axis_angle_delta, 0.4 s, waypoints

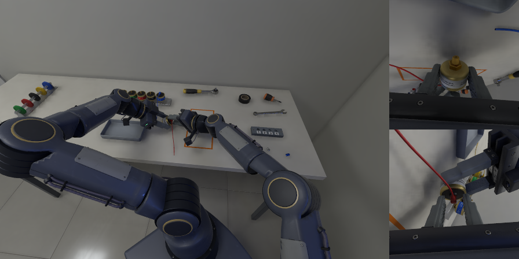R 235 547 909, -34 86 -38, -41 23 88, 28. L 209 567 893, 67 -19 -72, 41 90 15, 44. Camera 15 68 1444, 37 54 -76, 82 -57 0

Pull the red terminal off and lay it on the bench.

right position: 0.0 0.0 0.0; rotation: -0.84 0.53 0.15 0.9; gripper: 0.3
left position: 0.0 0.0 0.0; gripper: 3.4
